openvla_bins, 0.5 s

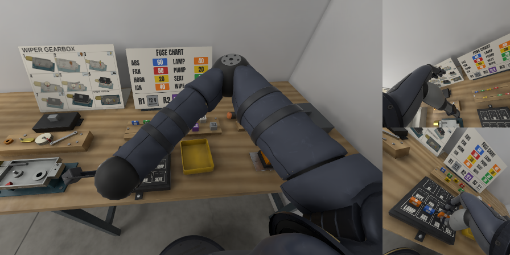R -151 135 473, -2 66 76, -7 -75 65, 4, tips 15 38 124, 24 56 126, 7 57 125, -10 42 56, -22 42 51. L -240 -307 263, 0 68 73, 34 69 -64, 96, tips 15 12 123, 21 -106 124, 4 -106 125, -13 -107 122, -28 -104 102. Base. Head -20 47. Camera 507, 0 -68 -73

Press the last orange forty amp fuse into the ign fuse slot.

128 133 134 129 127 129 0 128 128 128 128 128 128 128 128 128 128 128 128 128 128 128 128 128 128 128 128 128 255 128 128 128 128 128 128 128 128 128 128 128 128 128 128 128 128 128 128 128 128
